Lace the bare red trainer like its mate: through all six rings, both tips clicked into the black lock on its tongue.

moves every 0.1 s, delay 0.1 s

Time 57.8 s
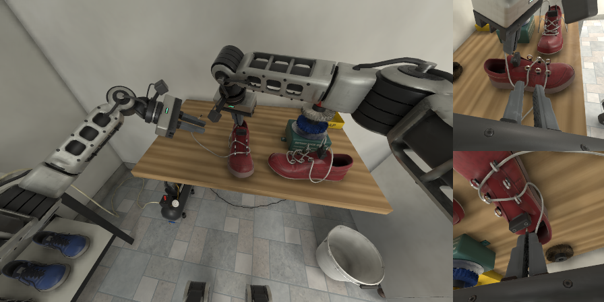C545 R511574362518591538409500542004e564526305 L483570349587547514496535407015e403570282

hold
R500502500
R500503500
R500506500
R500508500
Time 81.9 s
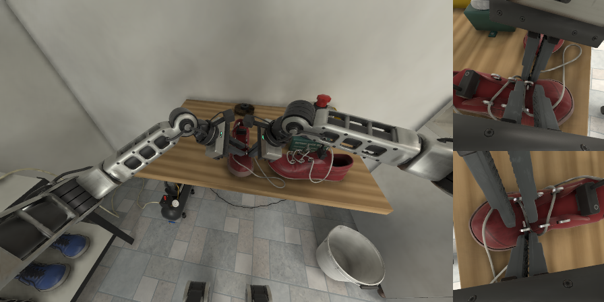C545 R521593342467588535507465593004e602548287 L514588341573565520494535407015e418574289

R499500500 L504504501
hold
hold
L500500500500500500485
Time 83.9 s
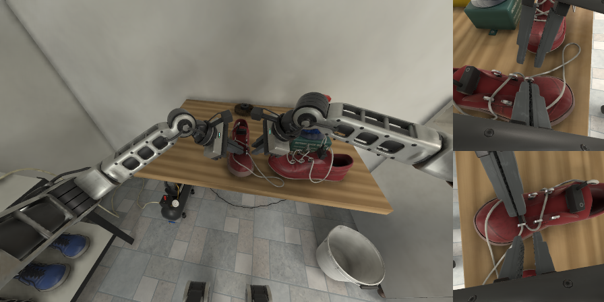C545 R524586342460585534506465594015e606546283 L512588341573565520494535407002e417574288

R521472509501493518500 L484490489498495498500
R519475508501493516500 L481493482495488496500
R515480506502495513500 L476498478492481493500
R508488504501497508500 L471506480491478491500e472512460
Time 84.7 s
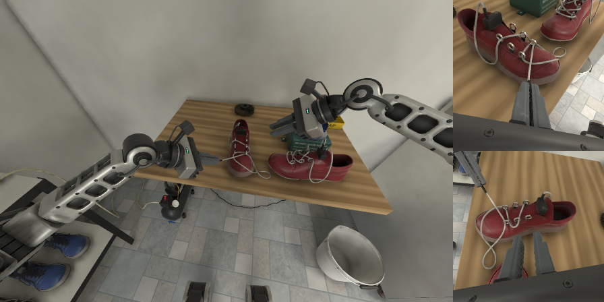C545 R535572346431566529506465593015e615546273 L491590331571557541540515410002e397578265

L479523504494484493500
L491520506496490496500
L502516507
L506512506
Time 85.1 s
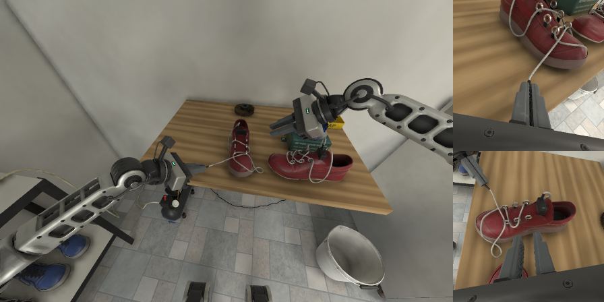C545 R535571346431566529506465593015e615546273 L481600332567553552561500421002e394581253

L506508504
L503505502
hold
L501500500500500500522
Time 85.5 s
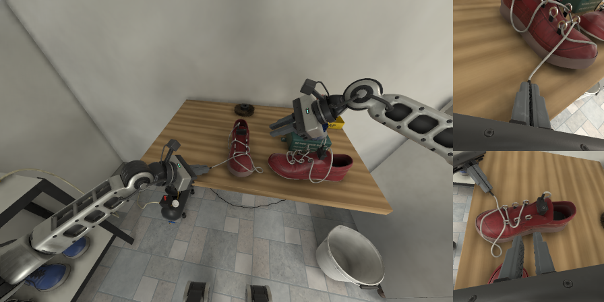C545 R535572346431566529506465593015e615546273 L483604334567553552562500421002e397583254

hold
L500500500
hold
L499498501
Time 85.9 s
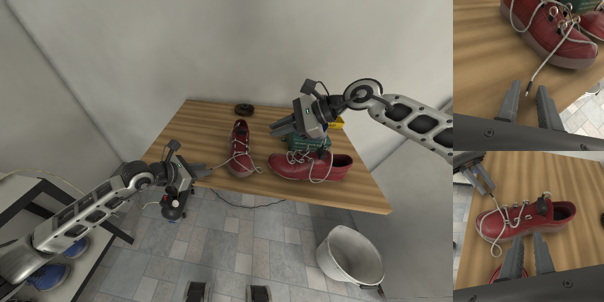C545 R535572346431566529506465593015e615546273 L483604334567553552562500421024e397583254

L500494500
L500490500502502502500
L500487500504505506500
L501488501508512514500
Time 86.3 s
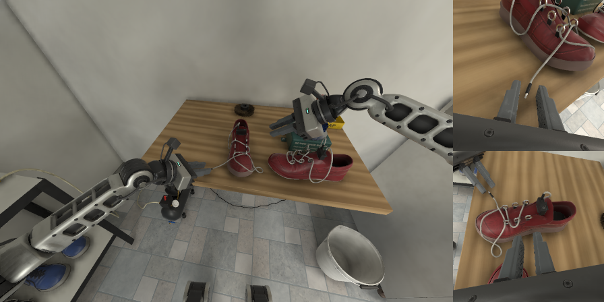C545 R535572346431566529506465593015e615546273 L483601334567553552561502421024e397583255

L502493502514521524500
L503497502518528531500
L503500502519532533500
L502501501518535533500
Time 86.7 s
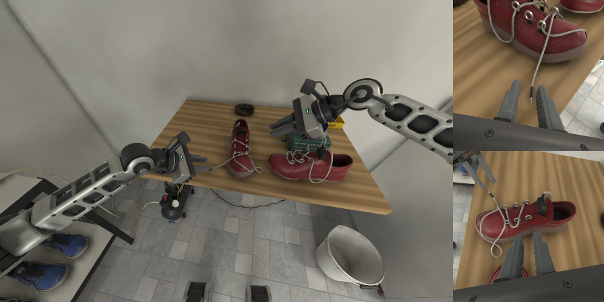C545 R535572346431566529506465593015e615546273 L484598335561565545531533411024e395576265

L502501501517537532500
L503500502515539530500
L503501502513541529500
L502501502512542527500
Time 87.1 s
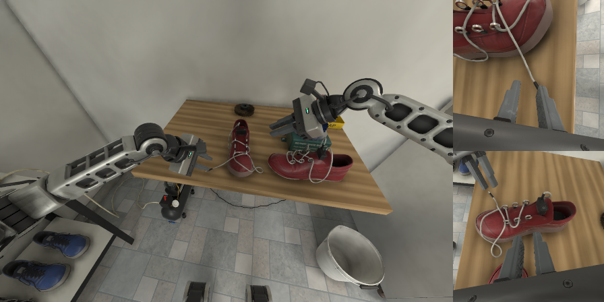C545 R535572346431566529506465593015e615546273 L485598336547581534462554425024e399568280

L502501502510544525500
L503500502507546524500
L503500502505547523500
L502501502504547521500
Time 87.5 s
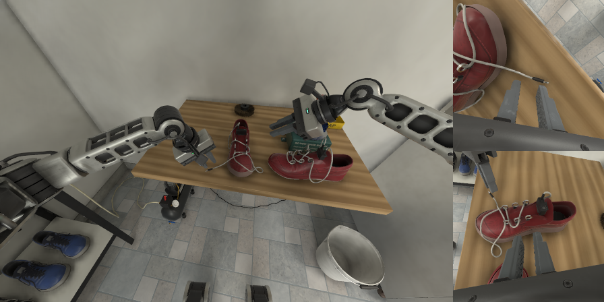C545 R535571346431566529506465593015e615546273 L486599336531593521410536476024e406560292

L502501502501548519500
L503501502499548517500e526487518
L503500502497547515500
L502500501497540512500
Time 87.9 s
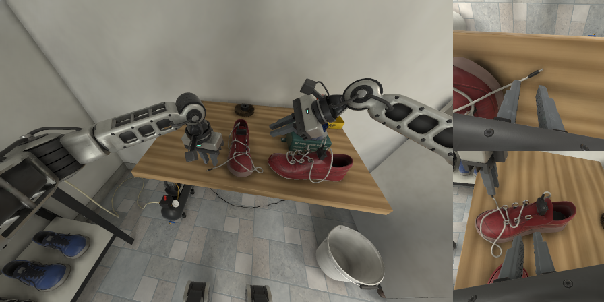C545 R535571346431566529506465593015e615546273 L487599337513599507411509544024e416552301

L501500501498528509500
L501501500499516505500
L501500500499507502500
hold
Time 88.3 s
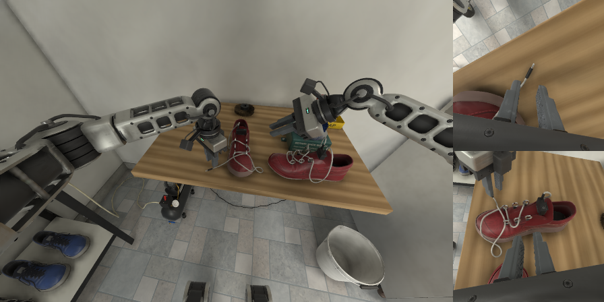C545 R535571346431566529506465593015e615546273 L488599338500600500438500578024e424549305

hold
hold
L500503500
L500506499500501500500
L500510498501502500500
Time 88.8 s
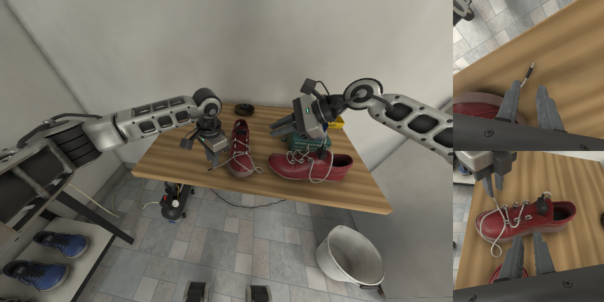C545 R535571346431566529506465593015e615546273 L488599338500600500439500579024e424549305

L500513498501503500500
L500514498
L500512499500501500500
L501508499
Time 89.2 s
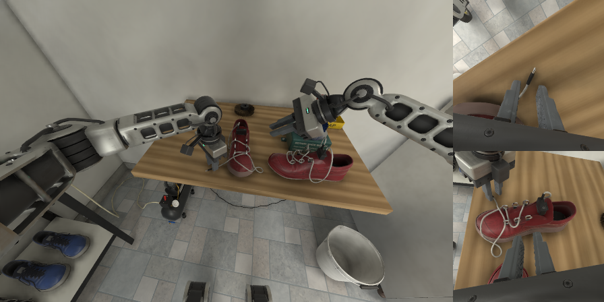C545 R535571346431566529506465593015e615546273 L488604337500600500441499581024e424551304

L500504500
L500502500
hold
L500501500500500500476
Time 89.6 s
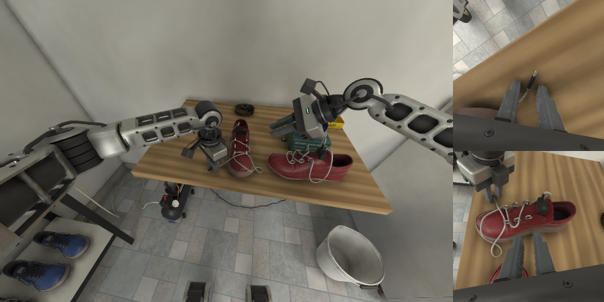C545 R535571346431566529506465593015e615546273 L488606337500600500442500581024e424552304

hold
hold
hold
hold
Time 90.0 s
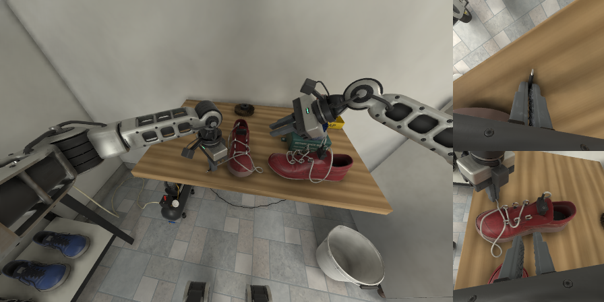C545 R535571346431566529506465593015e615546273 L488606337500600500442500581004e424552304

hold
L499496501500495498500
L499489501500490497500
L500478500501482494500
L500469500502474492500
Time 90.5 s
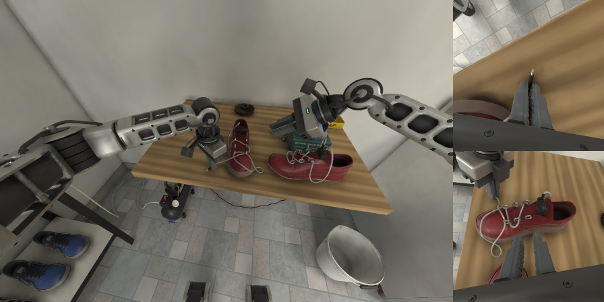C545 R535571346431566529506465593015e615546273 L488603337503600501434502575004e423551303

L498465502501469491500
L497464505499468490500
L495464509498468489500e488496496
L493465512497468489500
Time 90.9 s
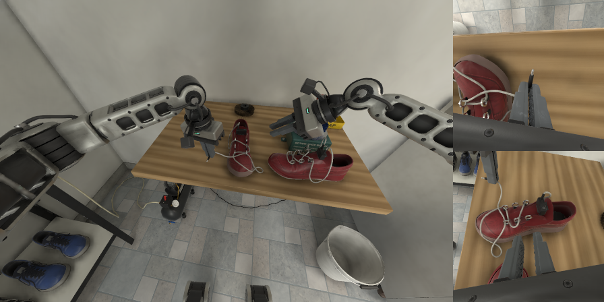C545 R535571346431566529506465593015e615546273 L487588338516599506408512538004e416548302

L492466514496468488500
L492465514495468488500
L492466514494469487500
L492466514493469487500
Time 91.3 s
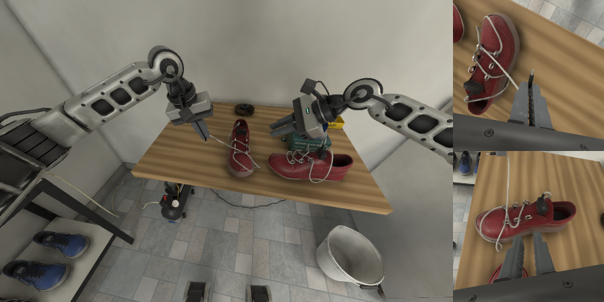C545 R535571346431566529506465593015e615546273 L484573344529595511405530491004e412546300

L491466514492469487500
L491465514492469487500
L492465514491470486500
L492465513489471486500
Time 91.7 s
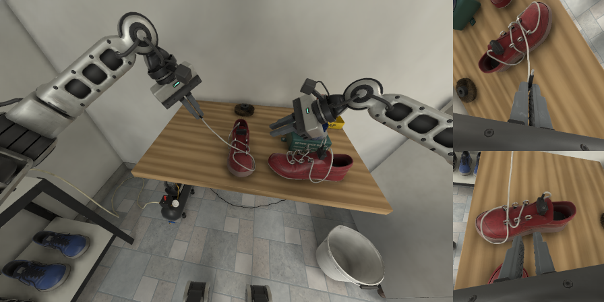C545 R535571346431566529506465593015e615546273 L480558350542589516427544447004e408542299

L492466514488472485500
L492466514488473485500
L492467513487474485500
L493469512488476486500
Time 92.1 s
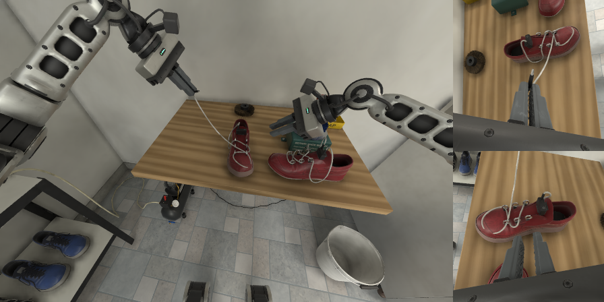C545 R535571346431566529506465593015e615546273 L476543356553582521466543416004e407538299

L495477509492481489500
L497486506495488494500
L498493503497494497500
hold
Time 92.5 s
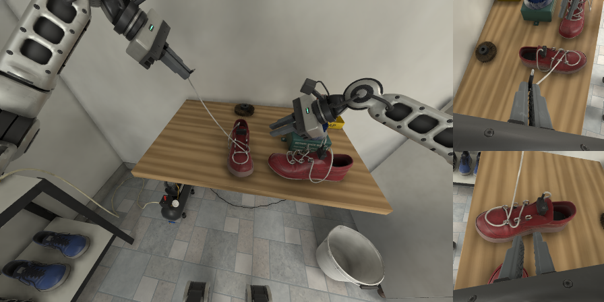C545 R535571346431566529506465593015e615546273 L474534359559577525494535407004e407535300

hold
hold
hold
hold
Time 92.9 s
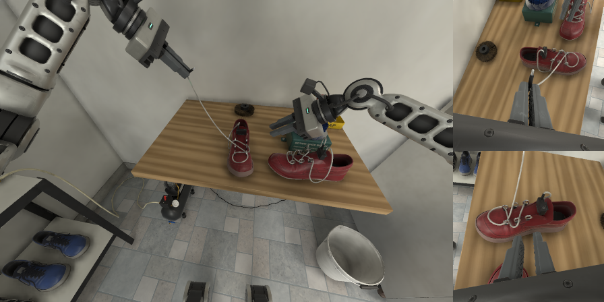C545 R535571346431566529506465593015e615546273 L474534359559577525494535406004e407535300

L500501499
hold
L500501500
hold
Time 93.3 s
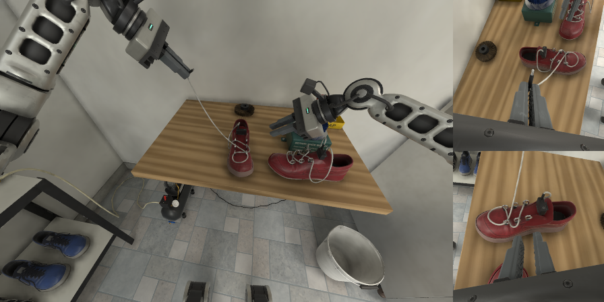C545 R535571346431566529506465593015e615546273 L474534359559577525494535406004e407535299

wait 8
L498497501
L495493502
L491487503
L489484504
